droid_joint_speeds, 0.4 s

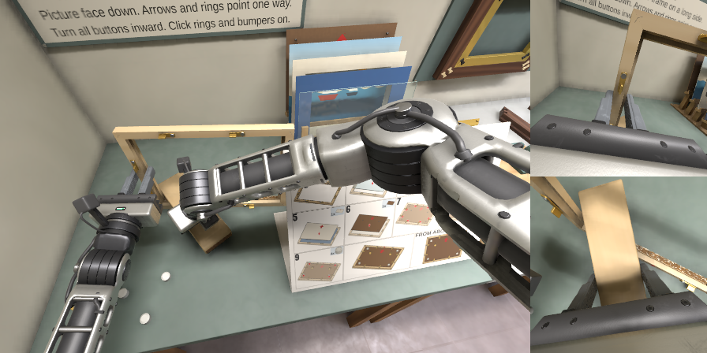R joints 78 -14 -116 75 -120 51 60, 396 189 37, 31 29 -91, 72 -69 2, 71. L joints -25 4 9 116 -7 -2 15, 437 305 132, 99 11 1, 11 -99 0, 21. Torso joints 483. Base. Head 5 50. Camera 116 7 532, 64 6 -77, 9 -100 0

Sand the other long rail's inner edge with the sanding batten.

[0.07, 0.19, -0.06, 0.48, -0.21, 0.10, 0.33, 0.44, 0.00, 0.00, 0.00, -0.02, 0.00, 0.02, 0.00, 1.00, 0.005, 0.000, 0.000, 0.000, 0.00, 0.00]
